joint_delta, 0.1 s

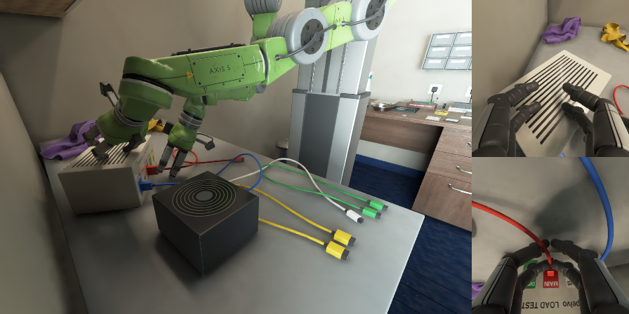R joints -20 -14 52 59 4 -94 -7, 559 -133 40, 42 -28 -86, 56 83 0, 1, tips 18 -8 147, 18 8 147, -18 8 143, -18 -9 143. L joints -16 43 18 21 75 -77 32, 672 -159 141, 14 -79 -59, -99 -17 0, 36, tips 18 26 147, 18 -26 147, -18 -23 146, -18 27 146. Torso joints 745. Base. Camera 785 400 325, -62 -67 -41, -72 69 -2

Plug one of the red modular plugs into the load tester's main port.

R502504499497502501497503t500497500i500503500m500495498r500505498 L497508482495496513487501t500500500i500500500m500499501r500500502 B500500500
